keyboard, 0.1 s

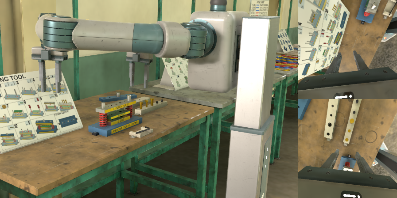R -39 415 1934, 0 100 0, 88 0 -48, 68. L -377 349 1501, 0 100 0, 98 0 -18, 49. Base. Camera 579, 1 24 97, 100 -3 0

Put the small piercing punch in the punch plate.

R> d8 f13 w18 q1
